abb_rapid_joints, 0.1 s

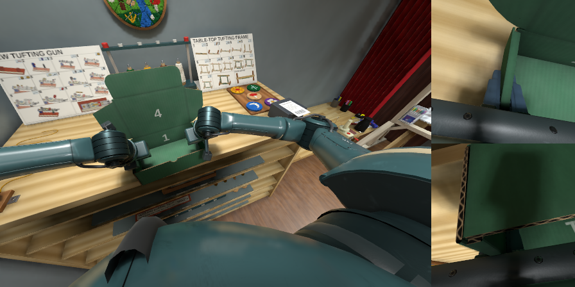R joints 61 39 -70 114 -141 85 -114, 514 -132 26, 56 3 -83, -3 100 1, 9. L joints 94 31 -108 112 -129 73 -87, 509 98 26, 57 3 -82, 4 -100 0, 9. Torso joints 347. Base. Camera 104 -31 427, 65 -28 -71, -39 -92 0
T_ROB_R: MoveAbsJ [61.2,39.0,-70.3,113.9,-141.3,85.0,-113.5], vmax, fine, tool0;
T_ROB_R: g_MoveTo 9.5;
T_ROB_L: MoveAbsJ [93.6,31.1,-108.2,111.8,-129.5,72.8,-86.5], vmax, fine, tool0;
T_ROB_L: g_MoveTo 9.4;
Set_torso [347.3];
Set_base [0.0,0.0,0.0];

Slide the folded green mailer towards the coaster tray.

T_ROB_R: MoveAbsJ [61.7,40.9,-69.5,110.3,-139.9,82.2,-116.2], vmax, fine, tool0;
T_ROB_R: g_MoveTo 7.4;
T_ROB_L: MoveAbsJ [93.0,26.8,-107.3,105.8,-128.4,70.6,-89.5], vmax, fine, tool0;
T_ROB_L: g_MoveTo 7.7;
Set_base [-0.1,-0.2,0.0];
